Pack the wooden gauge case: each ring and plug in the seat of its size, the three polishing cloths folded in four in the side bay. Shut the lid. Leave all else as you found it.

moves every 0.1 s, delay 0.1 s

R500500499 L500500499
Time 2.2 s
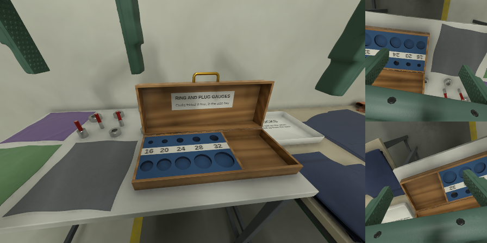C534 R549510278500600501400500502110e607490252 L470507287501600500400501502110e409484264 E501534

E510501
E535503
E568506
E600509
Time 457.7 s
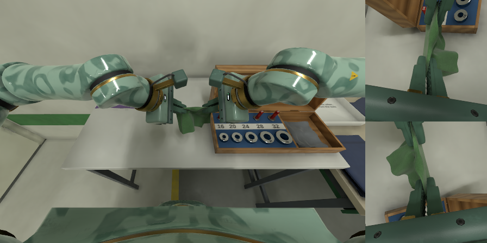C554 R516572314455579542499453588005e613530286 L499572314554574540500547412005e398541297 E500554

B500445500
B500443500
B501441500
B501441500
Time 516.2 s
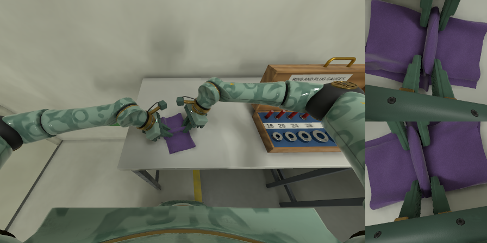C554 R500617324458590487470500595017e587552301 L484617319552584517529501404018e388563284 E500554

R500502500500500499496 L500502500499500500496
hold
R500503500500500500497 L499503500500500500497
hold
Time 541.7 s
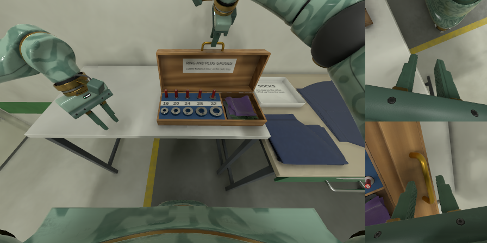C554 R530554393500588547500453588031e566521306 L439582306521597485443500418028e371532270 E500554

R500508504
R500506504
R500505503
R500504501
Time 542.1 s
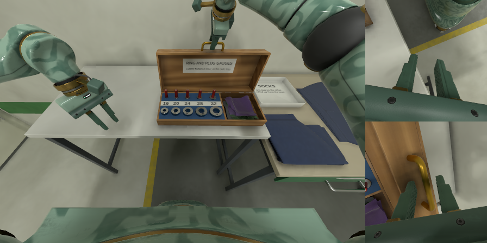C554 R530558395500588547500453588031e565523307 L439582306521597485443500418028e371532270 E500554

hold
R501499500
hold
hold
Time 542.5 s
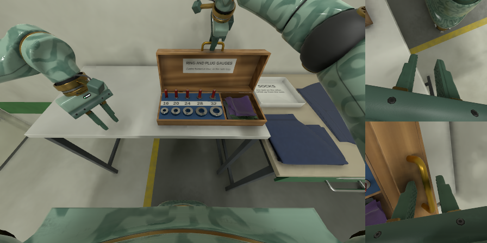C554 R530558395500588547500453588031e564523307 L439582306521597485443500418028e371532270 E500554

R500499499500500500496
hold
R500500499500500500496
hold
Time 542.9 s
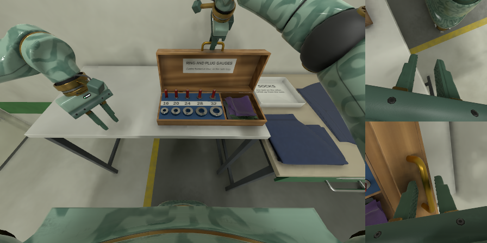C554 R530558395500588547500453588023e564523307 L439582306521597485443500418028e371532270 E500554

R500500500500500500496
hold
R500499499500500500496
R500499499
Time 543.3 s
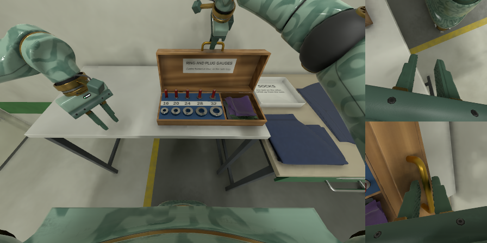C554 R530558395500588547500453588015e564523307 L439582306521597485443500418028e371532270 E500554

R500499499500500500496
hold
R500500499500500500497
hold
R500500499
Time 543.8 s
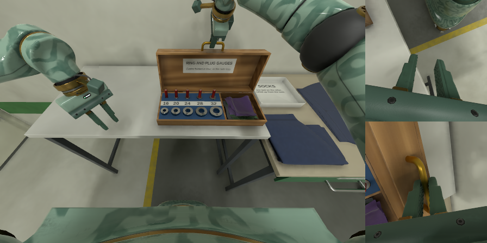C554 R530558395500588547500453588010e564523307 L439582306521597485443500418028e371532270 E500554

R500500499500500500500
R500500499500500500497
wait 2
R500499495
R500498490
R500497484
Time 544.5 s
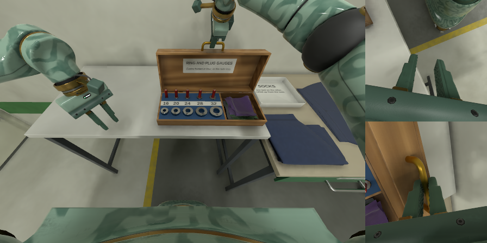C554 R530557393500588547501453588010e567522306 L439582305521597485443500418028e371532269 E500554

R501497480
R501497478
R501498477500499499500
R501499477
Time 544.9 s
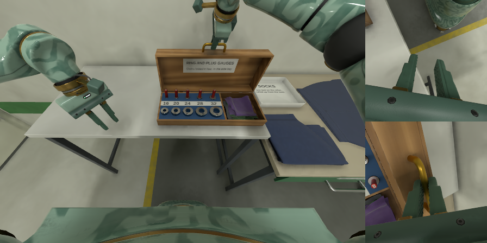C554 R530556385500588548501452588010e576521304 L439582306521597485443500418028e371532270 E500554

R501500476
R501501476
R501502477
R501503478
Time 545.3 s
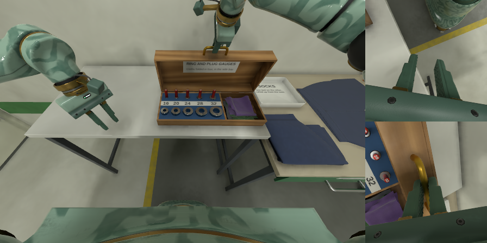C554 R530555376500587549500451587010e584520302 L439582306521597485443500418028e371532270 E500554

R501504477
R501505477500499500500
R501506478
R502506478
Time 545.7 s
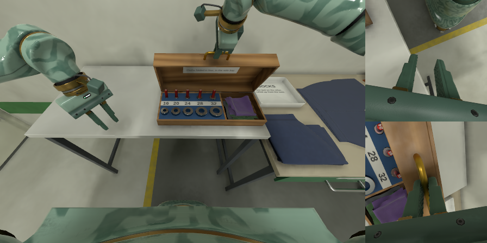C554 R530557367499587550500450587010e590520300 L439582306521597485443500418028e371532270 E500554

R502507479
R502508479
R502509479
R502509480500500499500
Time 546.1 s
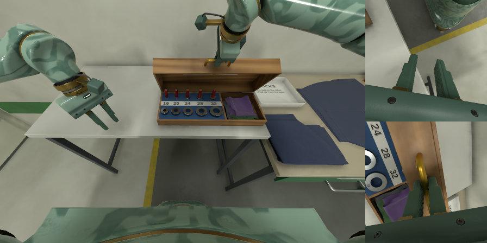C554 R530559358499587549500451587010e594521298 L439582306521597485443500418028e371532270 E500554

R502509480
R502510481
R502510482
R502509484
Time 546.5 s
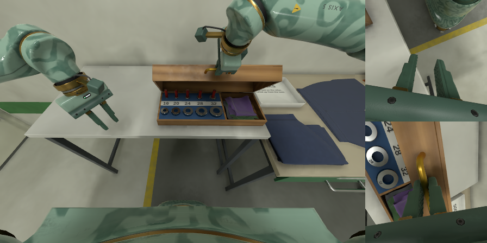C554 R530563350500587550501450587010e597522296 L439582306521597485443500418028e371532270 E500554

R502508487
R502506490
R502504493
hold
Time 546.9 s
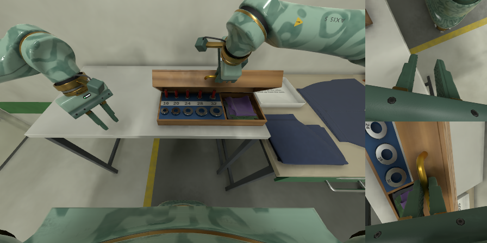C554 R530566346500587550500450587010e599523296 L439582306521597485443500418028e371532270 E500554

hold
hold
R502502497501500499500
R502505494
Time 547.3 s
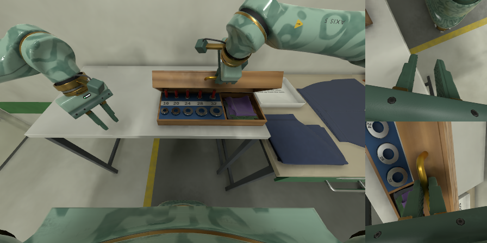C554 R530567345500587550500450587010e599523295 L439582306521597485443500418028e371532270 E500554

R502508490
R502511488501500499500
R502512487
R502514486
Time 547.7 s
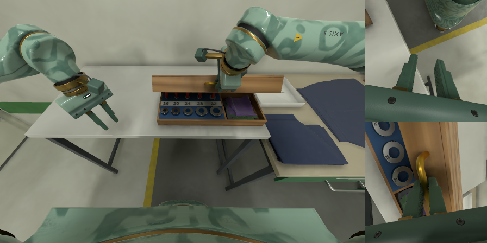C554 R530571341500586551500449586010e600525295 L439582306521597485443500418028e371532270 E500554

R502515486e502510500
R502515487
R502515488
R502515488501499500500
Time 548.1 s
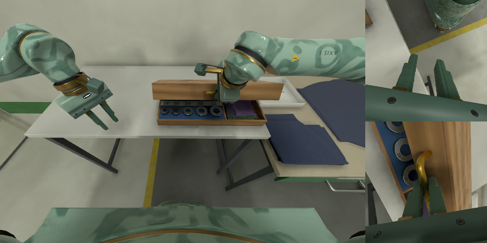C554 R530577335500586551500449586010e601528295 L439581305521597485443500418028e371532270 E500554

R502516489
R502516489
R502516490500500499500
R502517490
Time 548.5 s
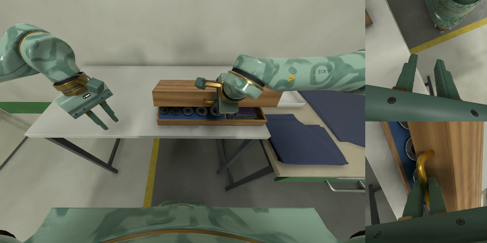C554 R530584331500585552500448585010e602532295 L439581305521597485443500418028e371532270 E500554

R502517491
R502517491501500499500
R502517492
R502516493e499504501
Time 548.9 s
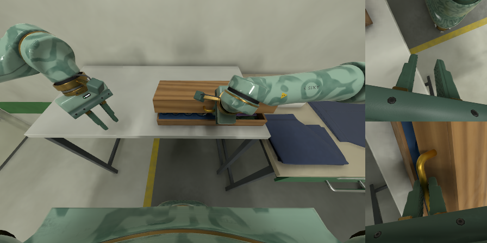C554 R531592327500585553500447585010e602536295 L439581305521597485443500418028e371532270 E500554

R502514494e499500501
R502511495e499499501
R502508496e500501500
R502506497e500501500
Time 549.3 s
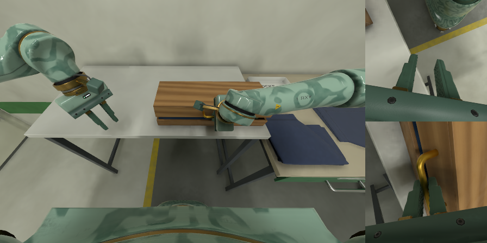C554 R531598325500585553500447585010e601537295 L439582305521597485443500418028e371532269 E500554

hold
hold
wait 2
R501499499
hold
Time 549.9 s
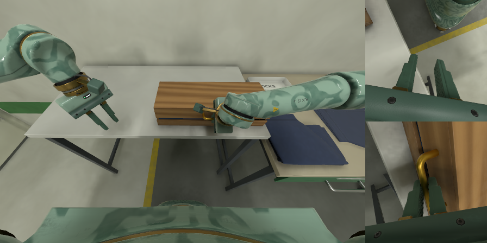C554 R531599325500585553499447585010e601538295 L439582306521597485443500418028e371532270 E500554

R501500498
R501501498e499495501
R501502497e497493502
R501501497e499495501
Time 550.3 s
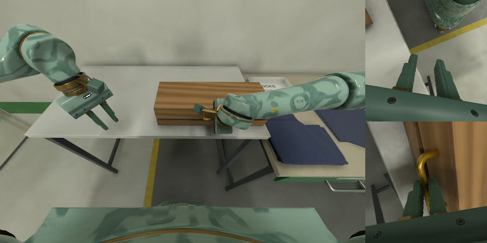C554 R530600325500585553500447585010e600536296 L439582306521597485443500418028e371532269 E500554

R501501497500500500500e498496501
R501501497
R500501497
R500501497
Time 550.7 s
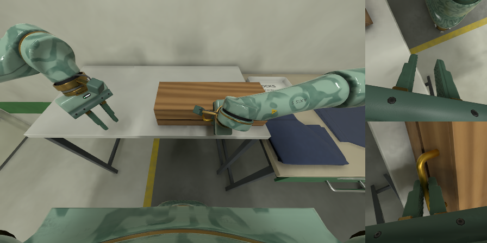C554 R530601324500585553500447585010e600536296 L439581305521597485443500418028e371532269 E500554

R500501497
R501502497
R501501497
R501501497
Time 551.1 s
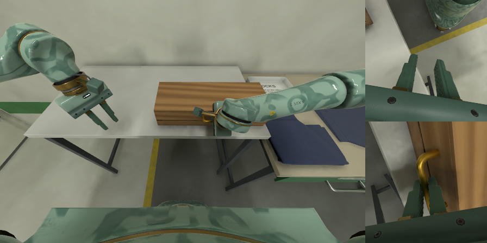C554 R530602324500585553500447585010e600537296 L439581305521597485443500418028e371532269 E500554

R501501497
R501502497e498496501
R501502497
R500499499500500500500
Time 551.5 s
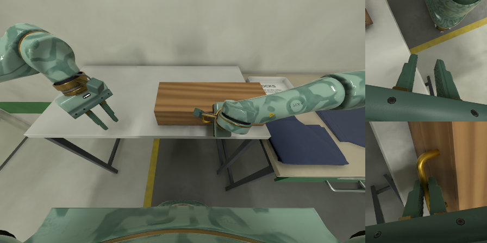C554 R530603324500584554500446584010e599536297 L439581305521597485443500418028e371532270 E500554

R500499498
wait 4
R500499499
hold
hold
hold
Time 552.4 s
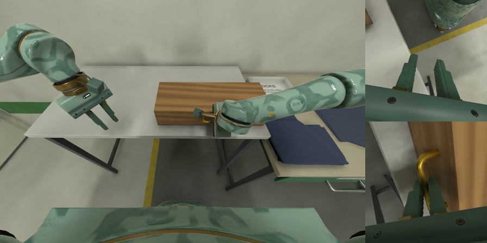C554 R530603324500584554500446584010e599536297 L439581305521597485443500418028e370532269 E500554

R500499499500500500514
hold
hold
hold
hold
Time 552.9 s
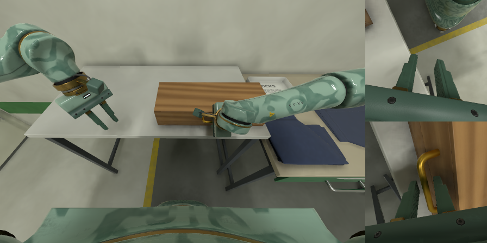C554 R530603324500584554500446584024e599536297 L439581305521597485443500418028e371532270 E500554

hold
R500495496 L500499499500500500503
R501490492 L500499499500500500510
R501485489
R502481489500501500505 L500500500500500500520
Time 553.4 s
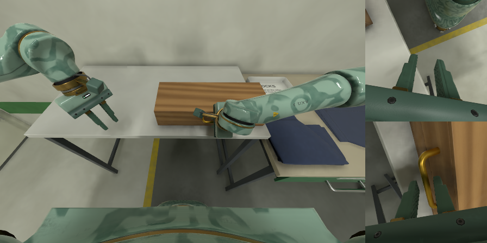C554 R531599321500584554500446584024e600533296 L439581305521597485443500418029e370532269 E500554

R503478488 L500500500
R506477489500500500508 L500500500500500500507
R509477489
R511478491498499500508 L500499499500500500511
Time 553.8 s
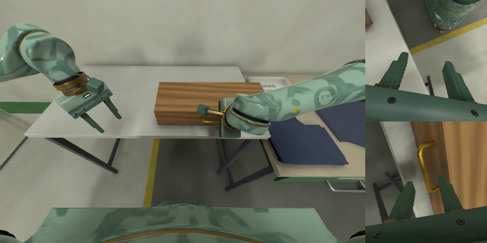C554 R533590317500584554500446584037e603527294 L439581306521597485443500418055e371532270 E500554

R513481492495496501500
R515484492492493501505 L500499499500500500505
R515488493491492501500
R514491494490491502505 L501500500
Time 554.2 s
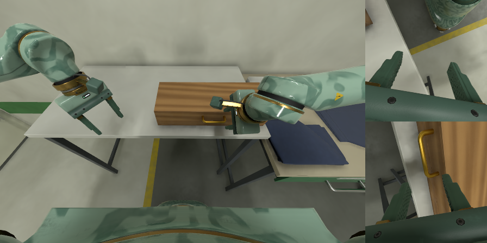C554 R539583313495589545493455589050e613525285 L439581305521597485443500418071e370532269 E500554

R513494495489490502500 L500500500
R514494495489490502505 L500500500500500500503
R514494494489490502500
R514493494489490502505
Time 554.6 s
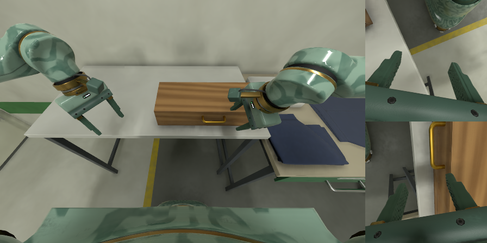C554 R545580311487595529481469593060e621525275 L439581305521596485443500418074e370532270 E500554

R514493495489490502500
R514494495490490502506 L500499499500500500503
R513494494490490502500
R513493494490491502504
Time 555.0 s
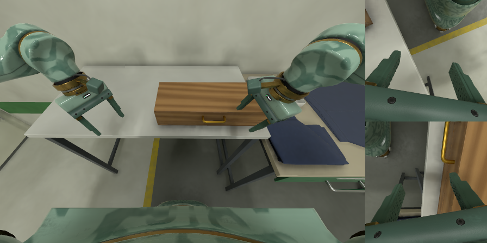C554 R551578308480597511467483593071e625526269 L439581305521596485443500418077e370532269 E500554

R514493494490491502500 L500500500
R514493495490491502504
R512494495491492501500
R510496496493493500500 L500500499500500500503
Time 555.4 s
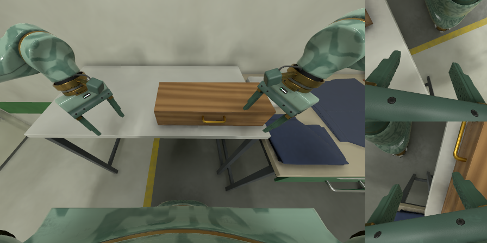C554 R556575306477597494456495589079e627526267 L439581305521596485443500418077e370532270 E500554

R507497497494495500500
R505497497496496501500
L500499500
hold
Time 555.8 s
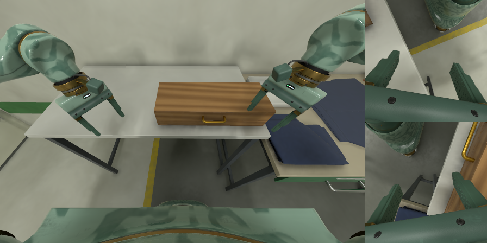C554 R558574305477596487450499587079e627525266 L439581305521596485443500418080e370532269 E500554

hold
hold
hold
hold
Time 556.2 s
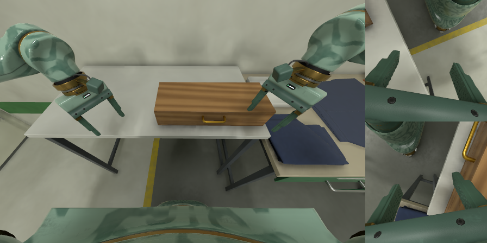C554 R558574305477596487450500587079e627525267 L439581305521596485443500418080e370532270 E500554

hold
hold
hold
hold
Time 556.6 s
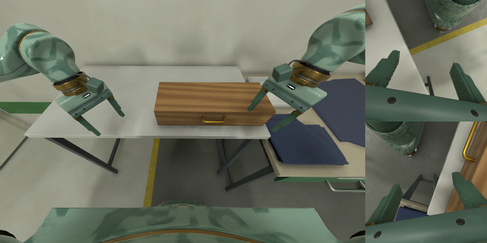C554 R558574305477596487450500587079e627525267 L439581305521596485443500418080e370532270 E500554

done
